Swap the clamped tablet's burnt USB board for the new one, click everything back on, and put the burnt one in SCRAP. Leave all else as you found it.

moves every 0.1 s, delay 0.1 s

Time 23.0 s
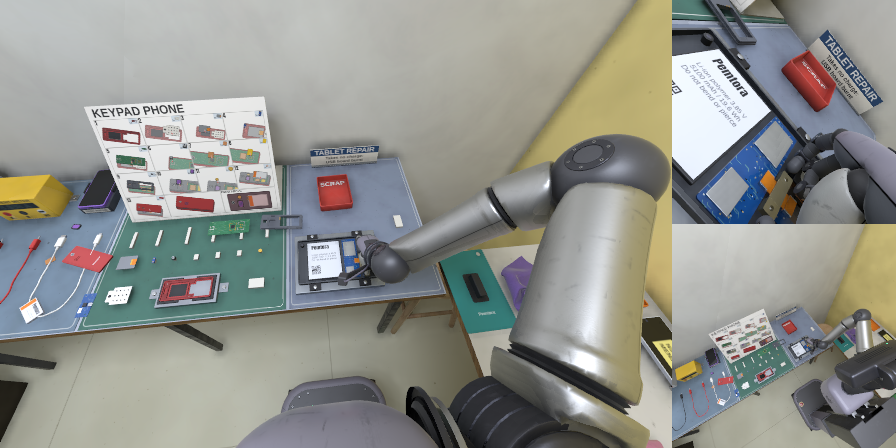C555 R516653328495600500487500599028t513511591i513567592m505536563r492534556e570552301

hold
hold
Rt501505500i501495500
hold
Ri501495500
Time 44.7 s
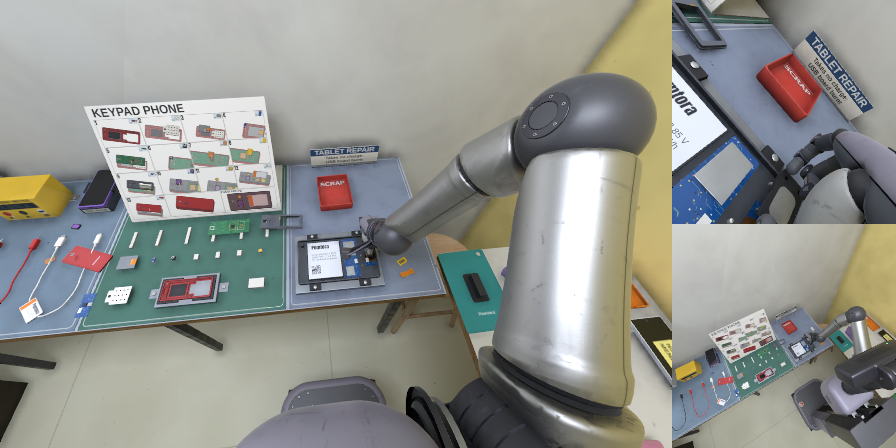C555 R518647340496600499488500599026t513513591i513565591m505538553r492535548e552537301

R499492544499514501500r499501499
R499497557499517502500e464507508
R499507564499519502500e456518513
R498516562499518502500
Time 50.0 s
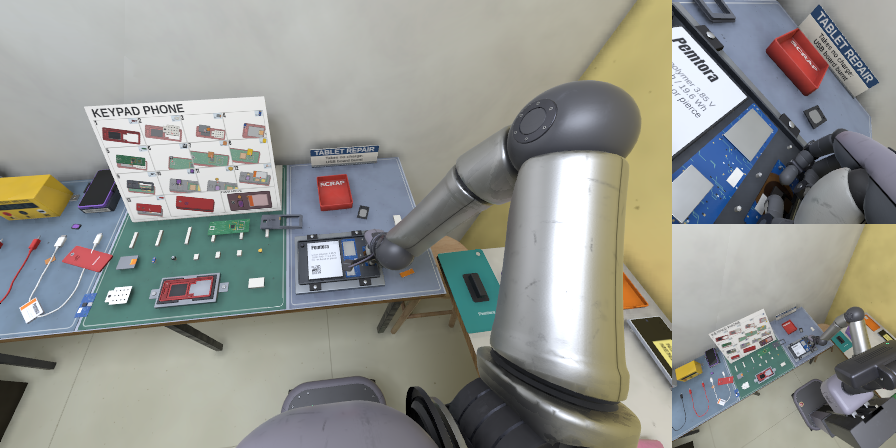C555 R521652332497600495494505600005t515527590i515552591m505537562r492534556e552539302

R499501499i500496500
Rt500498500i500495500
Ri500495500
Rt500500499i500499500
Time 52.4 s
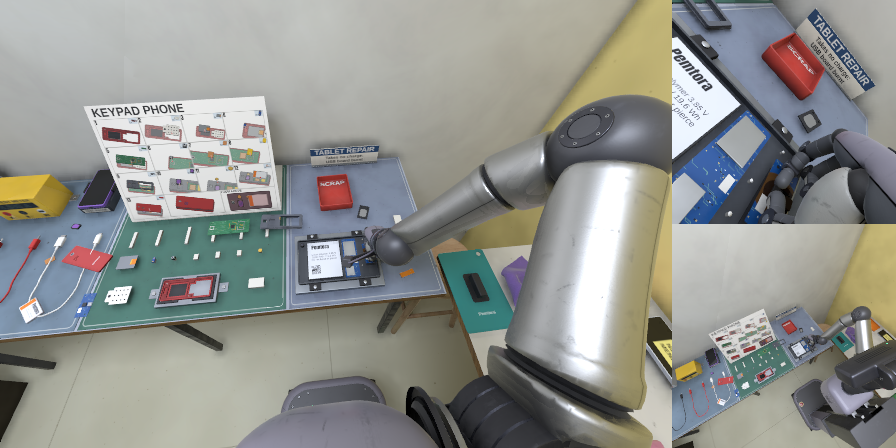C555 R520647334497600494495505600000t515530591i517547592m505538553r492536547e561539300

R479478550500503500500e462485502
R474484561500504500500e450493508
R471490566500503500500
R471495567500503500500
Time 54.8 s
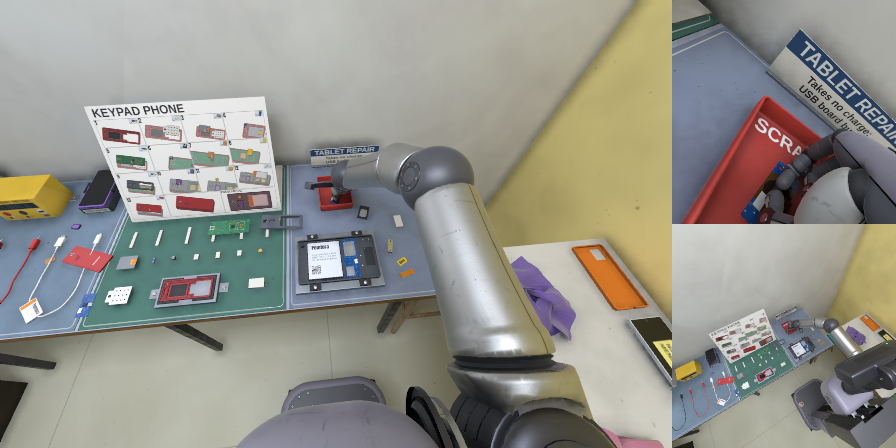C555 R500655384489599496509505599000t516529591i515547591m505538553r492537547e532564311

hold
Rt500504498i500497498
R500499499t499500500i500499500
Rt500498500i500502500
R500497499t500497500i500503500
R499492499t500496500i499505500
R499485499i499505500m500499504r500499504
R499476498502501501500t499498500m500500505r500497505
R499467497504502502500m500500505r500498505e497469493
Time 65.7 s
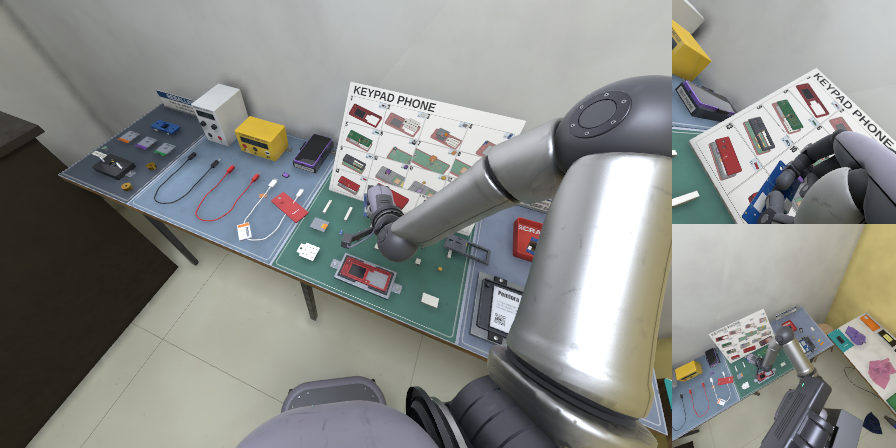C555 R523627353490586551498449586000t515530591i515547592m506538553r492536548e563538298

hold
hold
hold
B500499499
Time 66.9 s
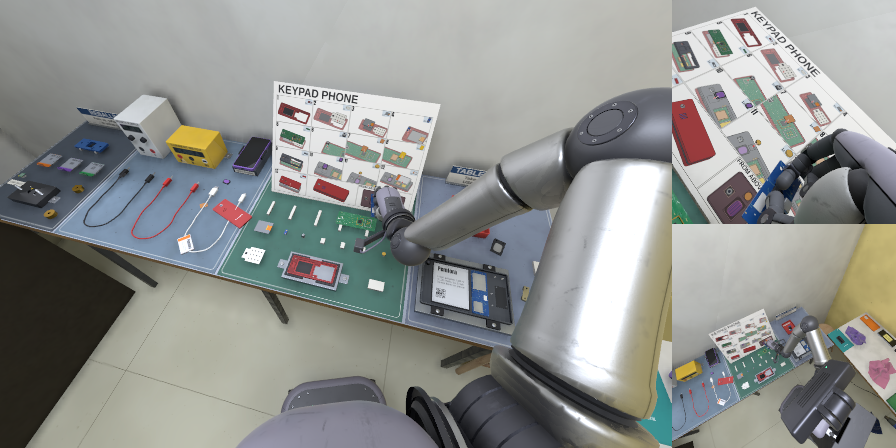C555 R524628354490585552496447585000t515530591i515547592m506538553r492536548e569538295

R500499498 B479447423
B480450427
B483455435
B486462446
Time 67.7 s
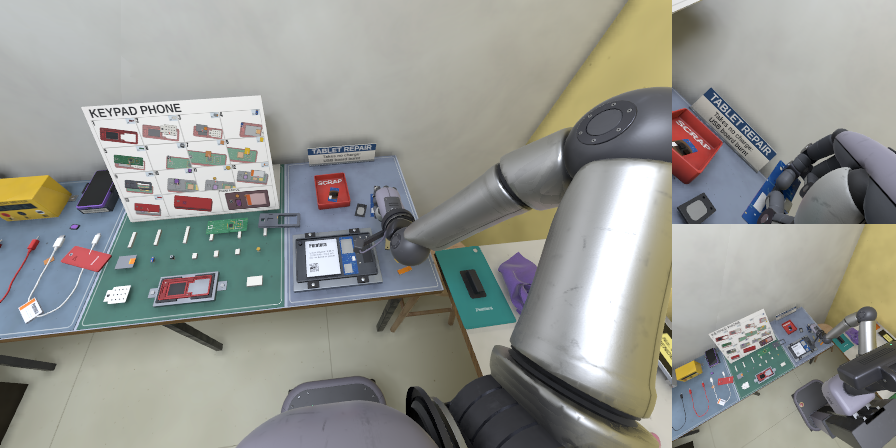C555 R524628354489585552496447585000t515530591i515547592m506538553r492536548e563538298

hold
hold
hold
hold
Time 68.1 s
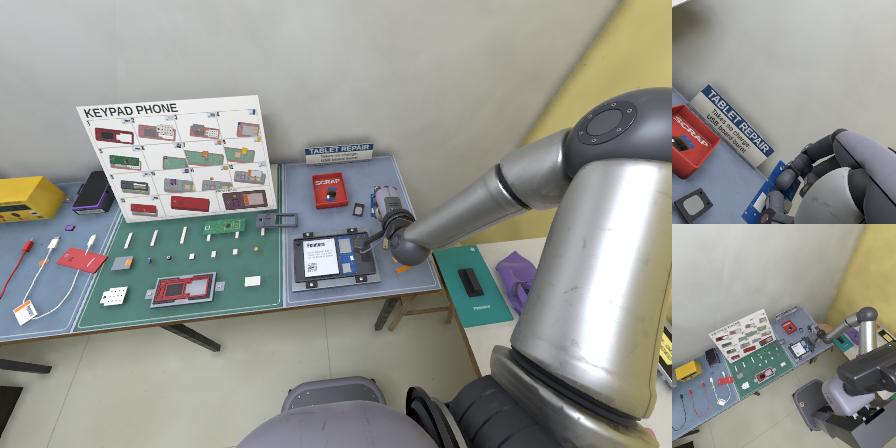C555 R525628354490585552496447585000t515530591i515547592m506538553r492536548e564538298

hold
hold
R496505493493500499500
R494512486486500498500
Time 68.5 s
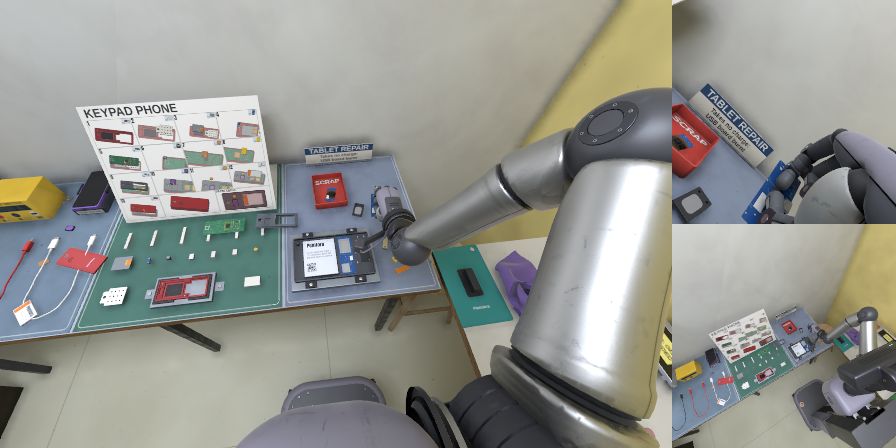C555 R525628354490585552496447585000t515530591i515547592m506538553r492536548e564538298

R491518478480499497500
R489522474478499497500
R488524473477499497500
R488526472476499497500
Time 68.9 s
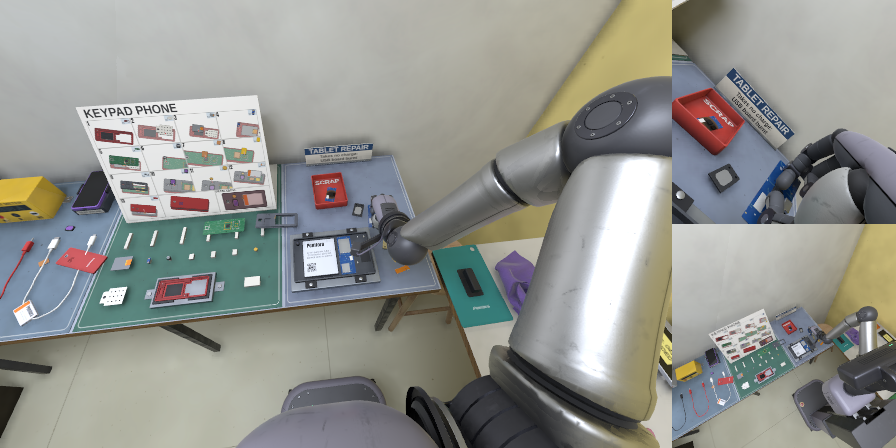C555 R522633348492593536495464593000t515530591i515547592m506538553r492536548e561535297

R489527473476500497500
R489527475477500497500
R491526481480500497500
R493523487484499497500
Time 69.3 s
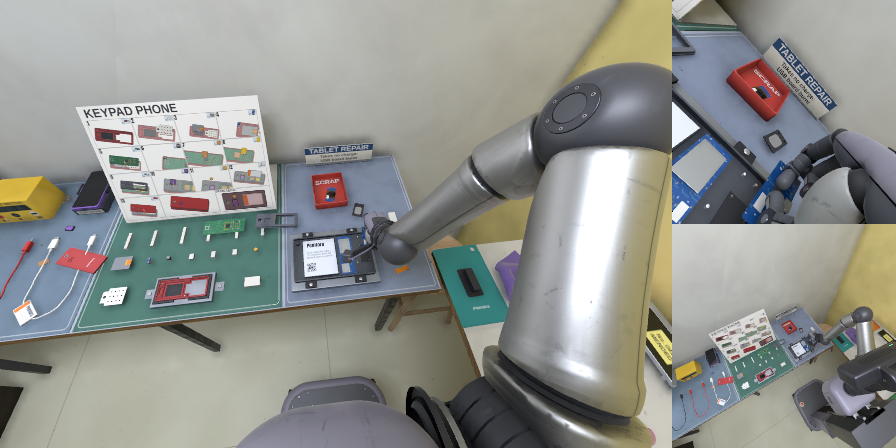C555 R519644337495600506494493600000t515530591i515547592m506538553r492536548e551534300

R496516493490499498500
hold
hold
hold
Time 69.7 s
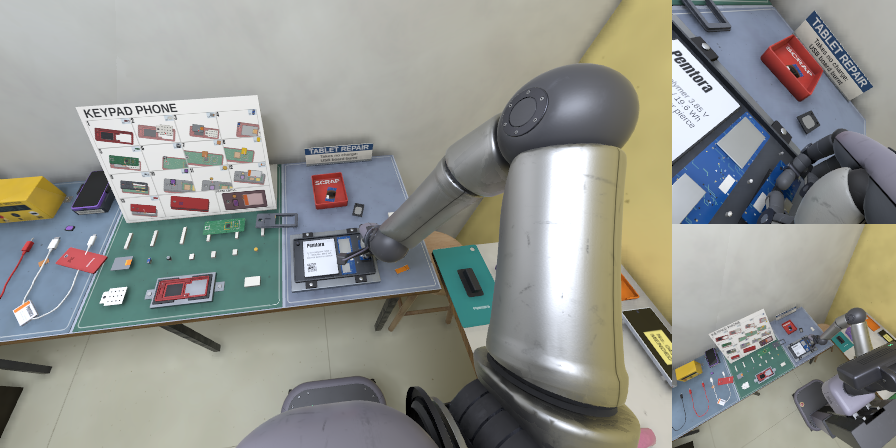C555 R518649334497600495493505600000t515530591i515547592m506538553r492536548e547535301

hold
hold
hold
R498500499
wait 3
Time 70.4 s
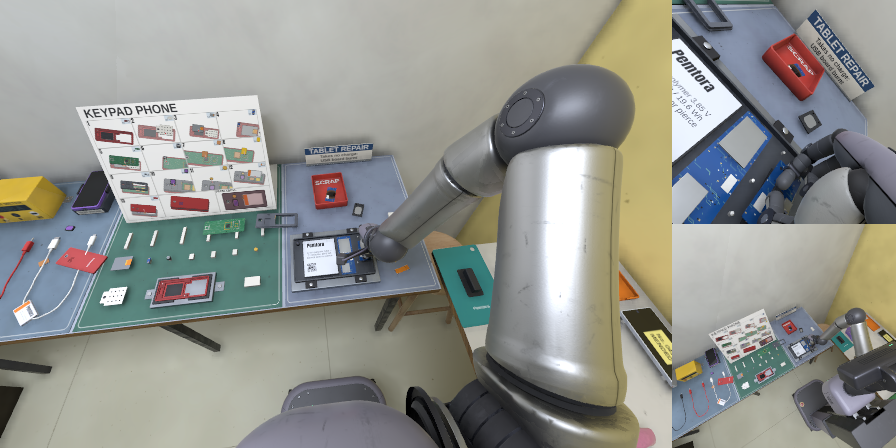C555 R517649334497600495493505600000t515530591i515547592m506538553r492536548e547535301

hold
R501501500498496503500
R502503500496492506500
R503504500496492506500
hold
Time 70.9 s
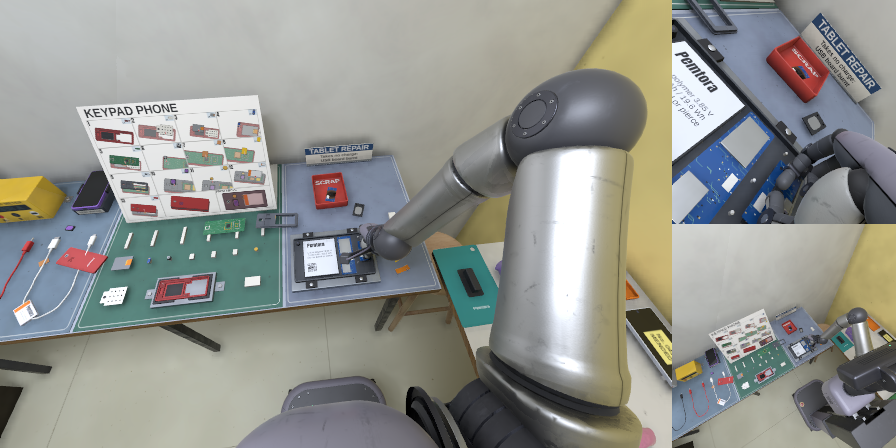C555 R518650334493599491486508599000t515530591i515547592m506538553r492536548e553537301

hold
hold
hold
hold
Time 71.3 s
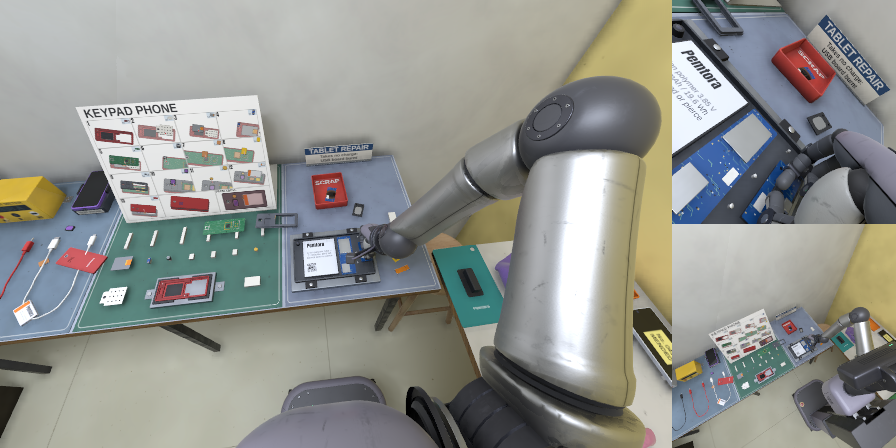C555 R518650334492599490485508598000t515530591i515547592m506538553r492536548e554538301

R499500499
R498502499
R498503499
R499503500
R499503500
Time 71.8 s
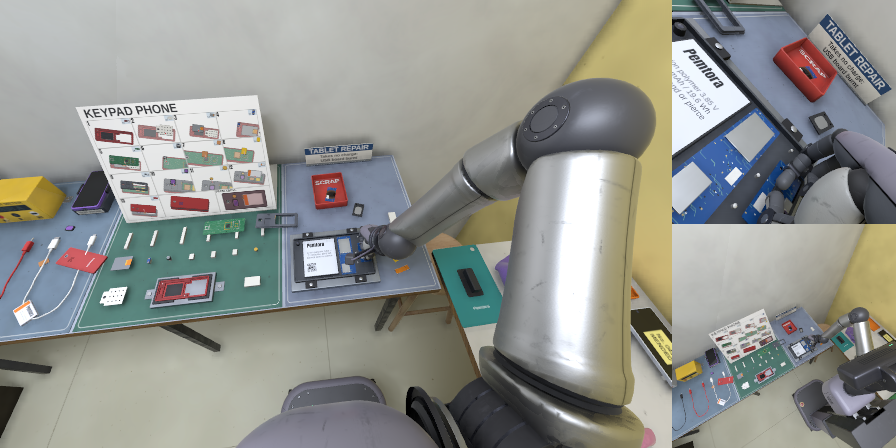C555 R518651334492599490485508598000t515530591i515547592m506538553r492536548e554538302

hold
R499502499
hold
hold
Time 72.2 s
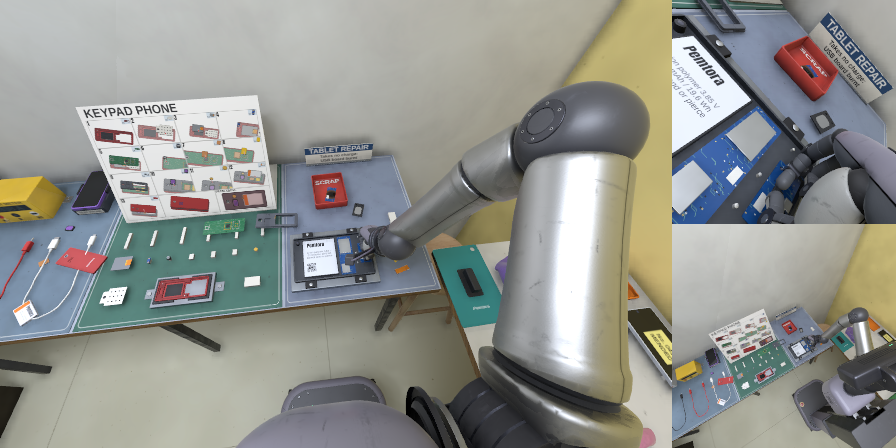C555 R518652334492599490485508598000t515530591i516547592m506538553r492536548e554539302

hold
R499499499t500504498i501497499
Rt500500501i500499500
R499498499t500498500i500502500
R499497500t500497500i499503500
R499494500t500495500i499506500m500500501r500500501
R499491501t499488501i498513500m500499505r500499504
R499486507502503500500t498482501i498519500r500498505
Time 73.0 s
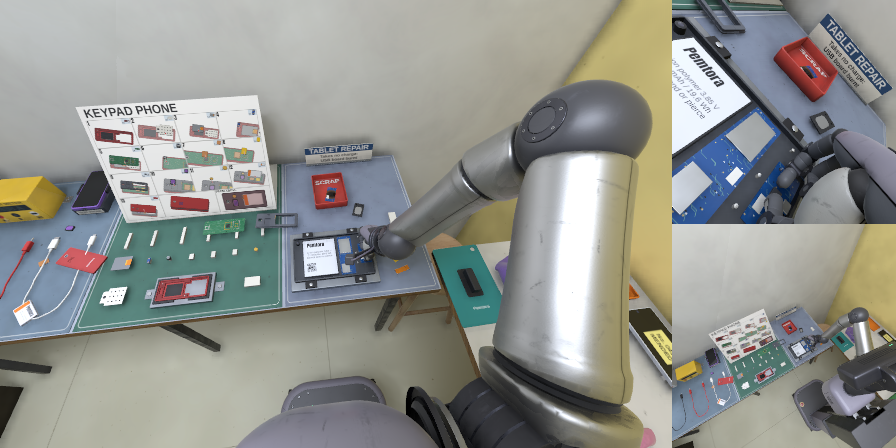C555 R518651334492599490485508598005t515527591i515550592m506538553r492536548e554538302

R498483516504506500500t497486500m500500505r500499505
R496484532506510500500t498492499m500500505r500499504
R495488546507513500500r500500503
R494495556506515499500t500499499m500500503e469507509
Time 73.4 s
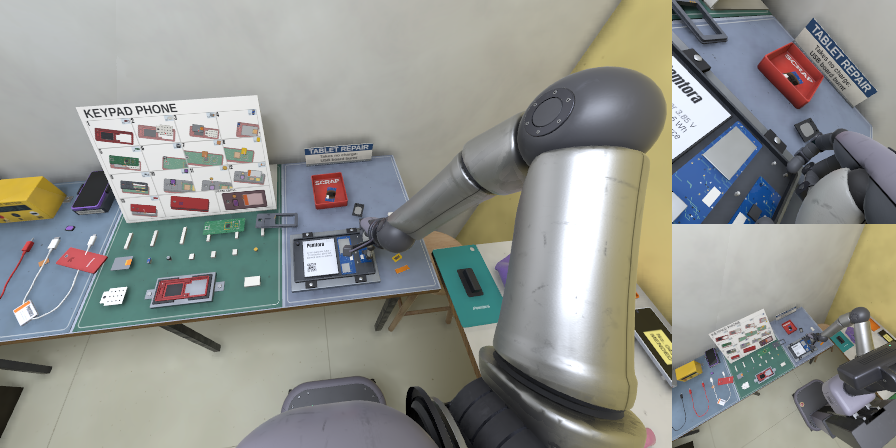C555 R517646341491600495492504600031t512510591i513569592m506537560r492534554e549535301

R494500560505515499500e461513511
R494506560502515498500e449518512
R494510557500515498500e439523510
R493514544499512498500
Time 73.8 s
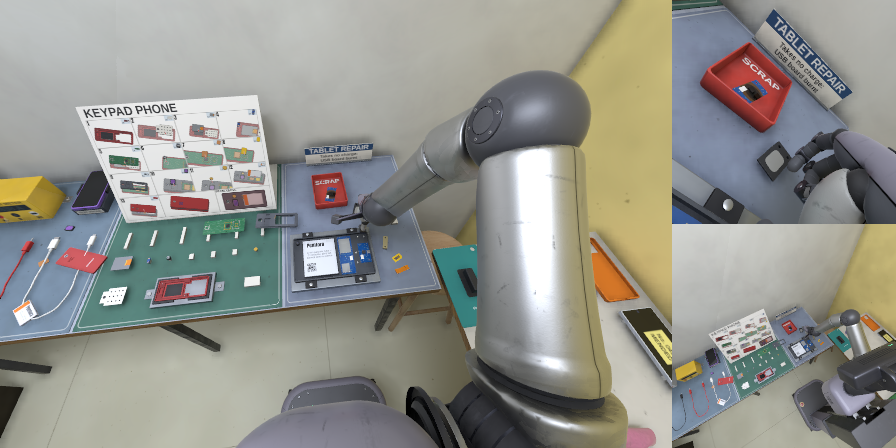C555 R516647361492600501509500600031t513509591i513569592m506537562r492534555e534540304

R493516530500509498500
R496513514
hold
R500501501
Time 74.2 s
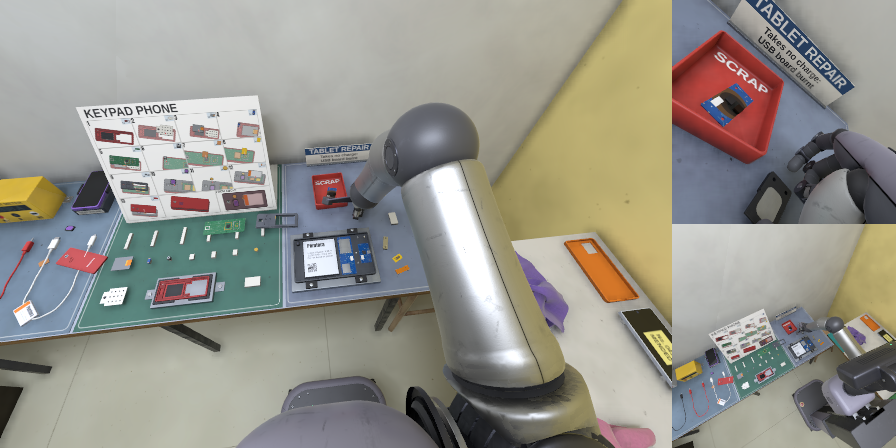C555 R515652371494600501519501598031t512509591i513569592m506537562r492534555e523547305

R500499500500501500500
hold
hold
hold
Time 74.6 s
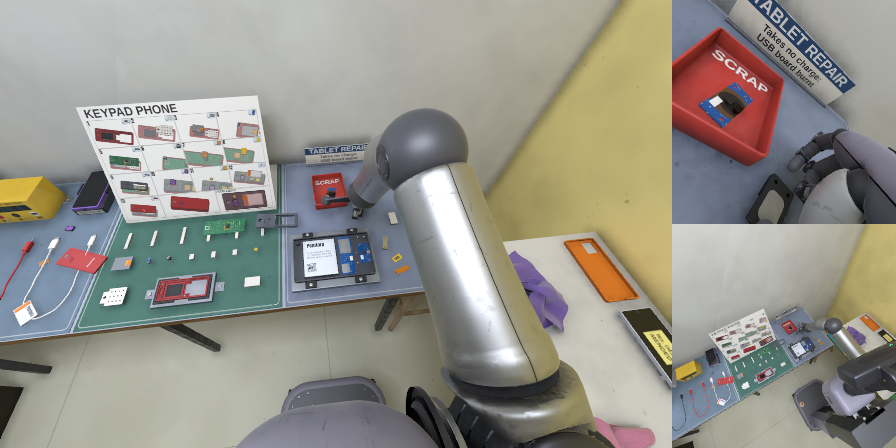C555 R515652371494600501520500598031t512509591i513569592m506537562r492534555e521547305

hold
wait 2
R500499498
hold
hold
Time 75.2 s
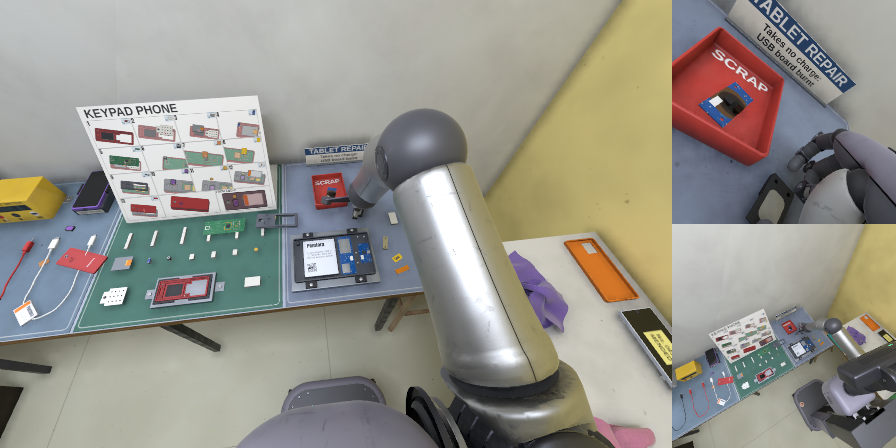C555 R515652371494600501520500598031t512509591i513569592m506537562r492534555e522547305

hold
hold
R500502499501499500500
R500505499
R500508499
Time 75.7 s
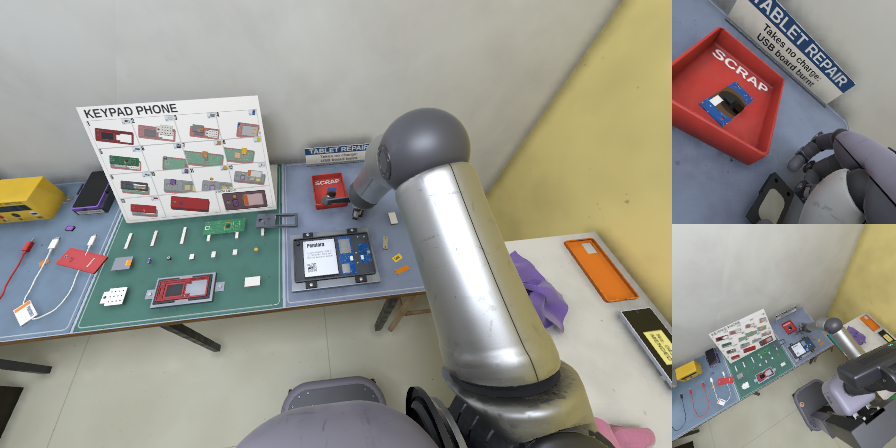C555 R515653371494600501520500598031t512509591i513569592m506537562r492534555e523548306

R499507499
R499505500
R499504499
hold
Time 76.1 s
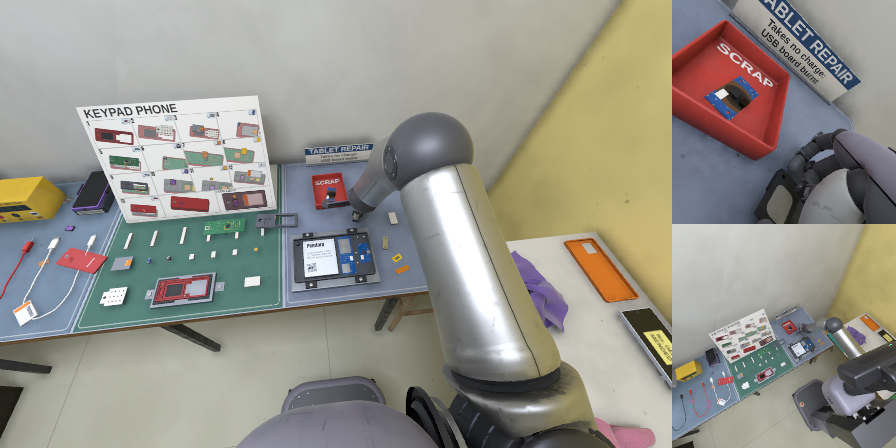C555 R515655371494600501519500598031t512509591i513569592m506537562r492534555e524550307

hold
hold
hold
Rt501505500i501493500
Ri501491500
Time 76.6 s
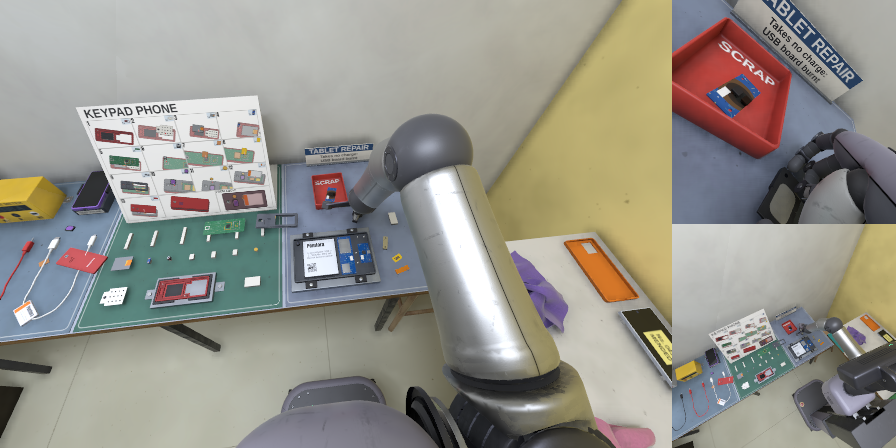C555 R515656371494600501519500598030t513510591i513567592m506537562r492534555e524550307

Ri501495500
Rt500502500i500498499
Rt500504499i500497498m500500498r500500499
Ri500495498m500500497r500500498
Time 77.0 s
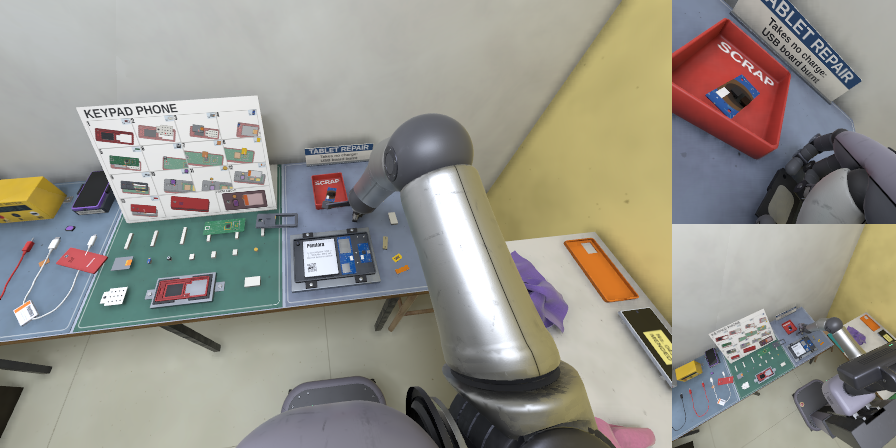C555 R515655371494600501519500598026t513512591i513565591m506537562r492534555e524550307

R500499500t500506499r500500497
R500497500i501494499m500500498
R500490497500498500500
R500479491500495500500t500507498i501492498m500500497r500501498
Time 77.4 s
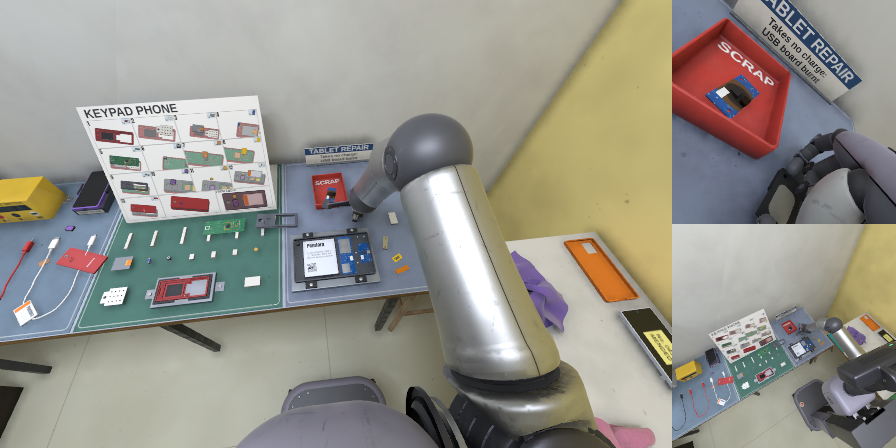C555 R515655371494600501519500598026t513512591i513565591m506537559r492534552e524550307

R501473476500491501500
R502473458500486502500t500508498i501491497r500500498
R501480441500482503500t500509498i502489497m500500498r500501498
R500489433500480503500
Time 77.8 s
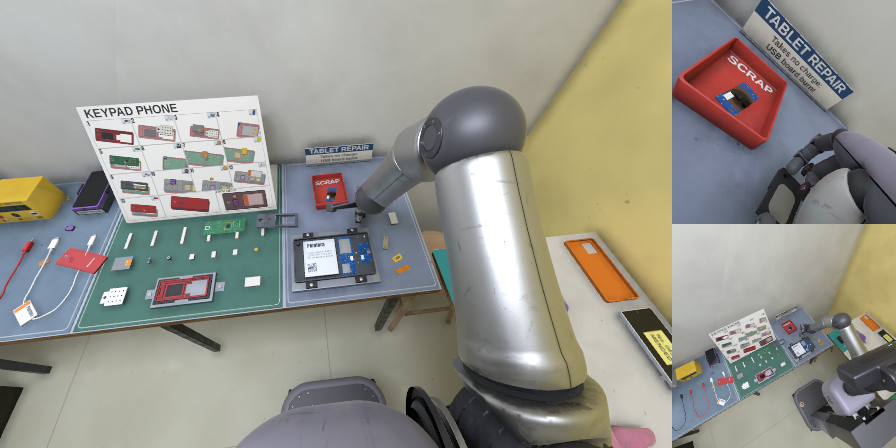C555 R516647360493600500506500600026t514513591i513565592m506537556r492535550e538539304

R498499438501482503500t500510497i502488496r500501498
R497509452500485503500
R498512470500490502500t500511497i502487496m500501499
R499510485
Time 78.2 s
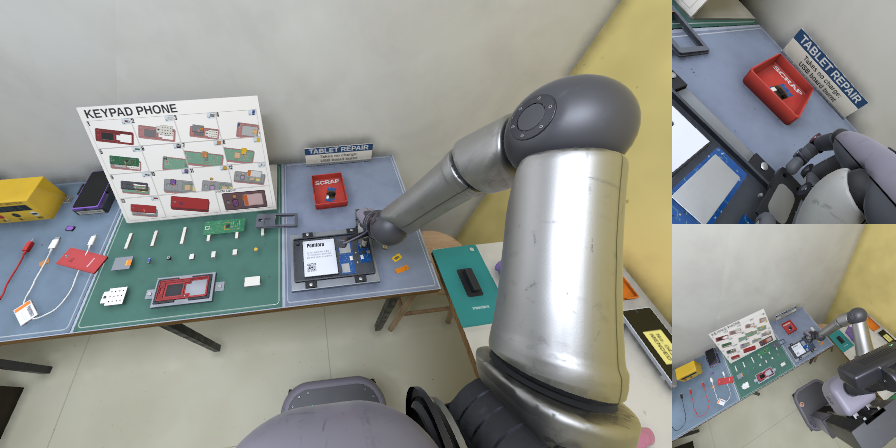C555 R515648342490599500487499599026t514513591i514565592m506537555r492536548e553539302

hold
R499501498500499500500
Rt499512497m500500499r500501499
hold
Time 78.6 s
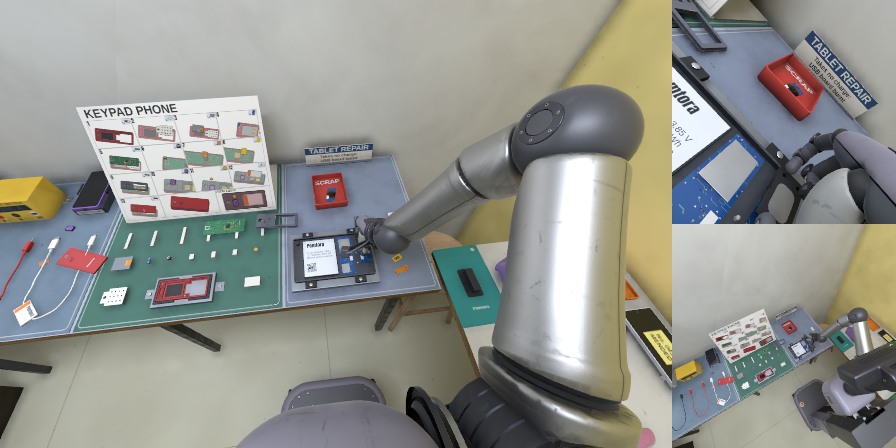C555 R515649341490599499485499599026t514513591i514565592m506538554r492536548e554540302

hold
R500501500500501500500
R501501500
R501501500499501501500
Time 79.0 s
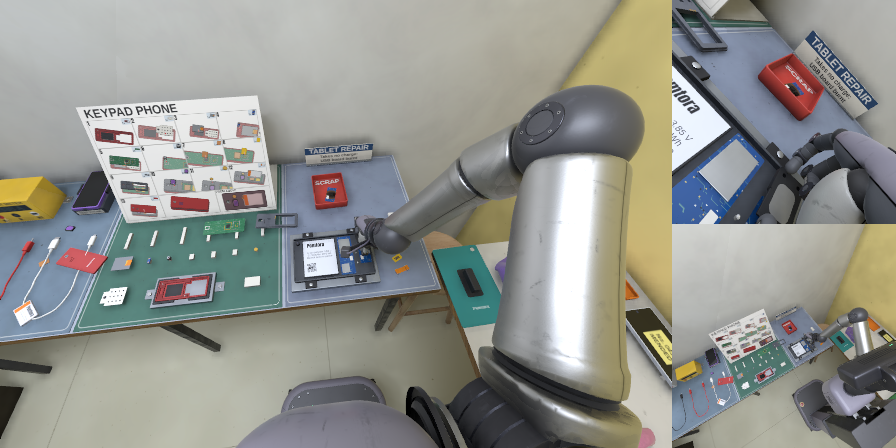C555 R515650341489599499486499599026t512513591i514566592m506538553r492537547e554540303

hold
hold
hold
R498499499500503500500
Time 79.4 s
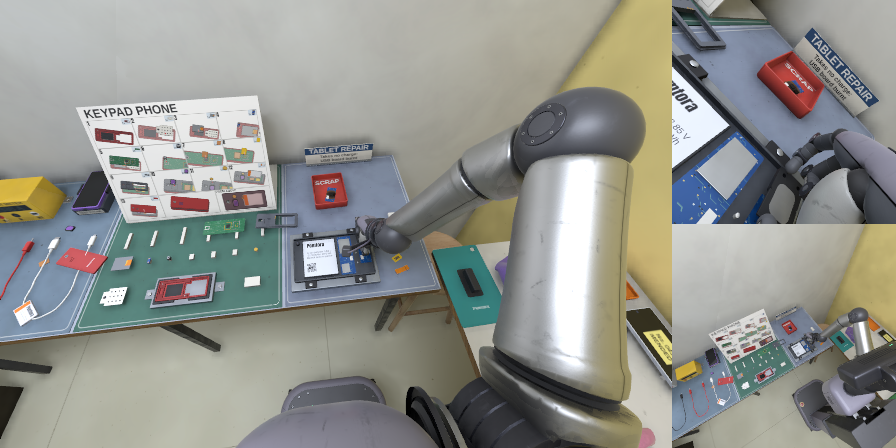C555 R515650341489599498486500599026t512513591i514566592m506538553r492537547e555541302

R498499499500504501500
R498499499500504501500
hold
hold
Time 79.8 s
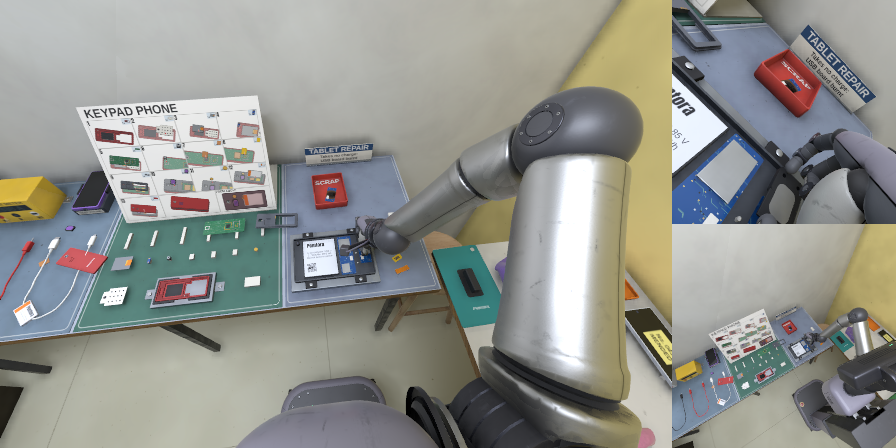C555 R515650341487599499490500599026t512513591i514566592m506538553r492537547e554541303

hold
R499500499t502512497m500500499
hold
R499502500
R499503500
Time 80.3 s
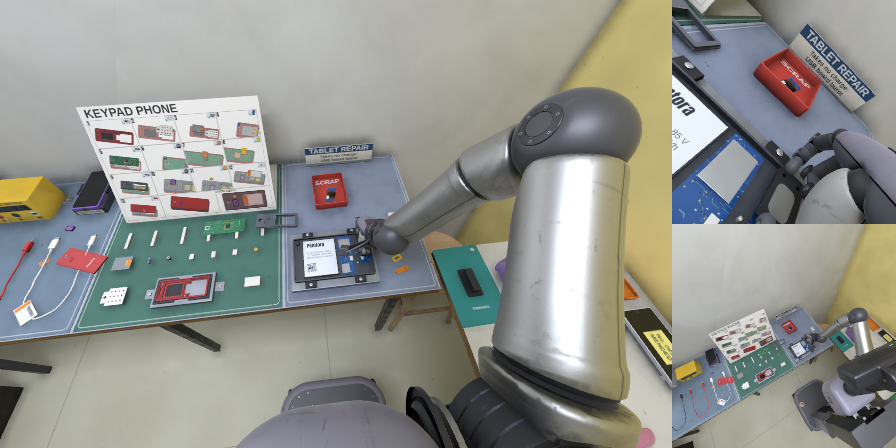C555 R515650341487599499490500600026t514513591i514565592m506538552r492537547e554541303

R499503500
R499503499
R499502499
hold
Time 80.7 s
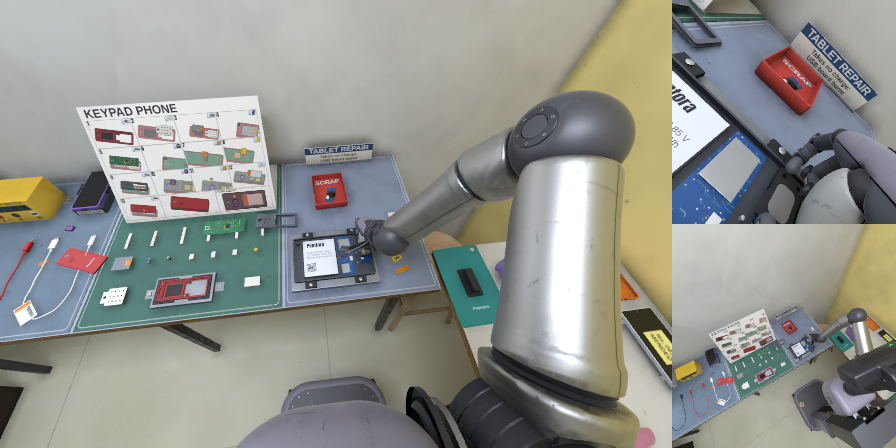C555 R515651341487599499490500599026t514513591i514565592m506538552r492537547e554542303

hold
R499500499t500509498i501490497
R499499499t500503499i500496499
R499496499t500499500i500501500
R499493498500500499500t498498500i500502500
R502493493497499496500t500497501i500503500e492489495
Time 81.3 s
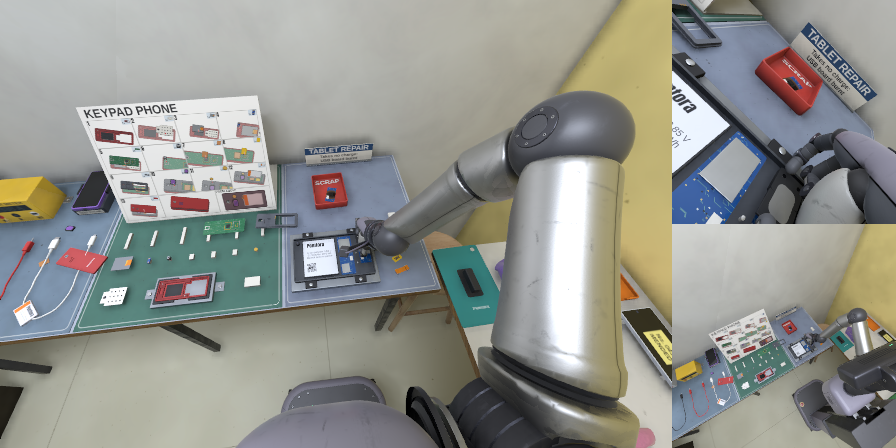C555 R515651341487599499490500600027t513513591i514566592m506538552r492537547e554541303

R504495488495498492500t500498500m500499503r500499503
R506497483492498490500i499502500m500499505r500499504
R506498482491498489500m500500506r500499504
R505501487m500500505r500499504
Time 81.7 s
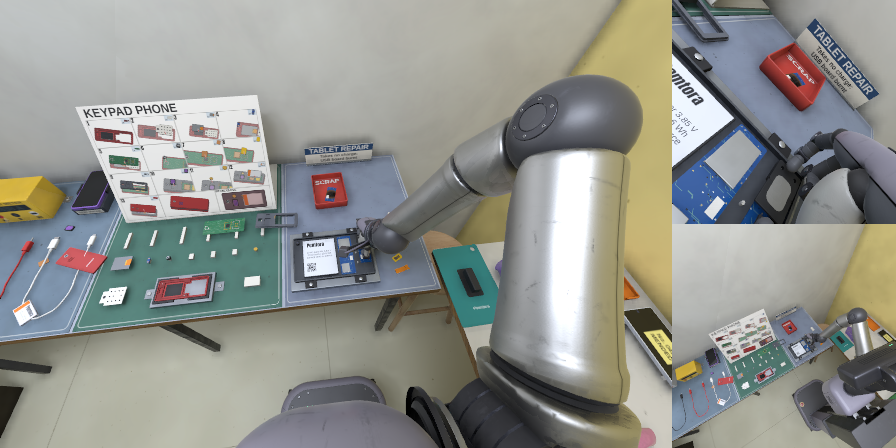C555 R517649337495600493488507599030t513510591i513569592m506537556r492536550e547535301

R503504493496499495500m500500505r500499504
R501507497r500499503
R500508499r500499502
R500509499
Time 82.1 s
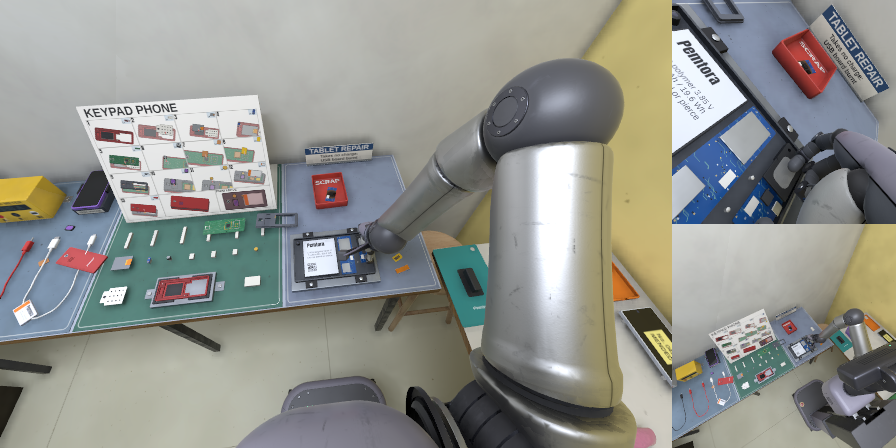C555 R518650335501599488488512599030t513510591i513568591m506537562r492534555e543535301

R499511498
R500513498499500500500
R500514498i499502503
hold
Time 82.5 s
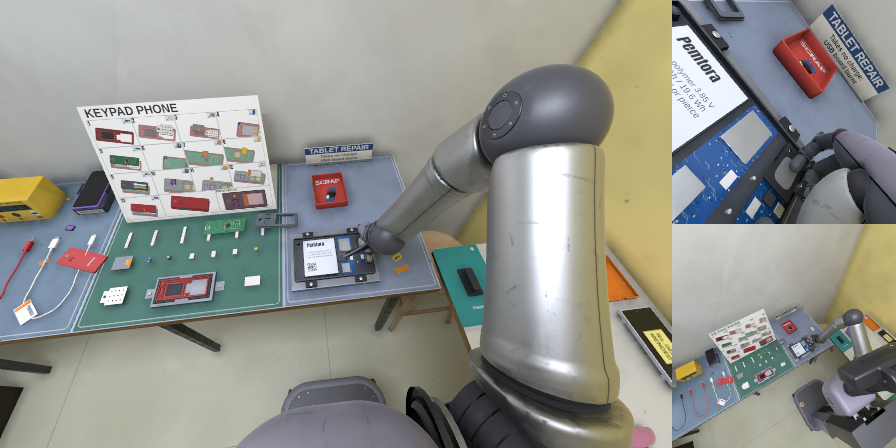C555 R518651336501599490488510599029t513510591i513567589m506537562r492534555e544536302

Ri499503505
R499511496i499504506
Ri499505507
Ri498506507
Ri498506508
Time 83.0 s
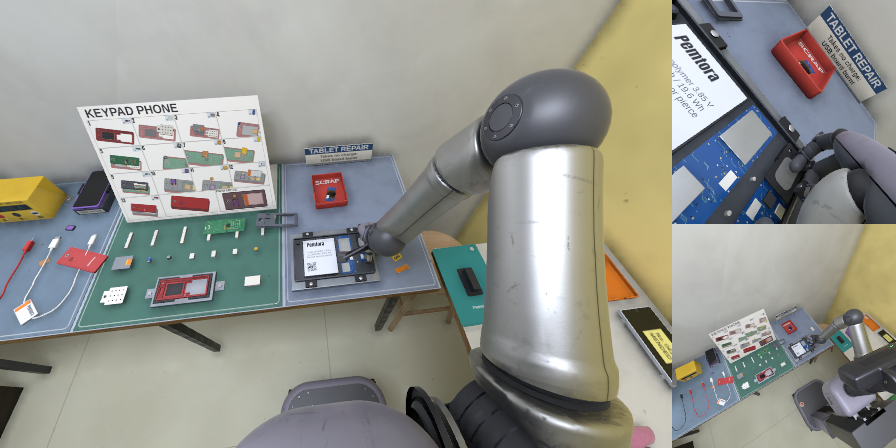C555 R518651336501600491488509599029t513510591i514566588m506537562r492534555e544537303

R500506496t500502499i499502505
R500497496i499502506
R502490495497505499500
R507486493499514499500i499502505
R514486491501524499500
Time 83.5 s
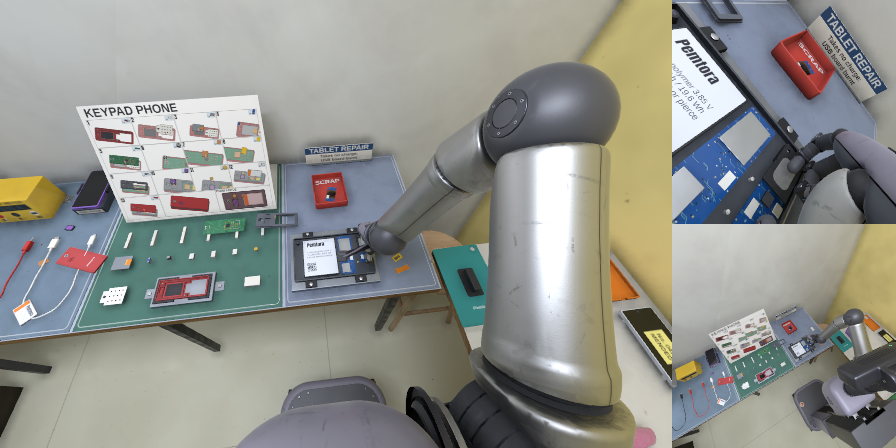C555 R519649334501599489491511599028t513512590i513568594m506537562r492534555e543533300

R521488488503532500500i500499498
R527493486504536500500i501498497e499494496
R530497484505538500500e504499499
R531501484504538499500e504502502
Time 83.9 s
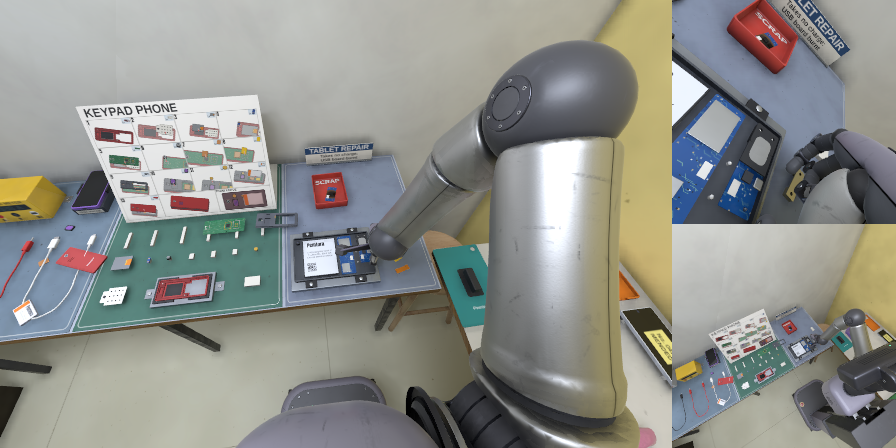C555 R525646331497600493526507596027t513512590i513567592m506537562r492534555e542530298

R530503483504538499500
R529506484504538499500
R528509484504538499500
R524513487504535499500
